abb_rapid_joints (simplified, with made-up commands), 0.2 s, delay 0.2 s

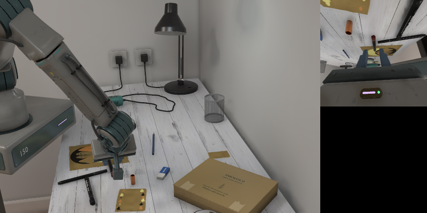R joints 43 52 35 117 1 50 43, 402 15 58, -38 55 -74, -82 -57 -1, 31. Torso joints 426. Camera 884 -868 634, -32 86 -39, 94 33 -5
MoveAbsJ [43.1,51.6,35.3,117.2,1.1,49.5,42.5], v10, fine, tool0;
g_MoveTo 31.0;
Set_torso [425.6];

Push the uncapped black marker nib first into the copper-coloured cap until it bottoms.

MoveAbsJ [42.1,53.8,34.2,117.2,0.6,47.3,42.2], v80, fine, tool0;
